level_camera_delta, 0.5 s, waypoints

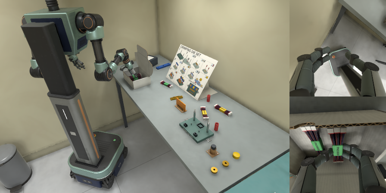R -156 765 1464, 32 94 16, -45 0 89, 20, tips 0 -18 145, 12 19 146, -12 18 146. L -627 690 1548, 37 92 14, 78 -22 -59, 38, tips 0 28 145, 12 -27 147, -12 -27 146. Base. Camera 815, -5 56 83, 100 9 0

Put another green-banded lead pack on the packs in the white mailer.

R501505499500500500485t500514495i500489496m500488496 L500500500t500500500i500499500m500500500 B500500500
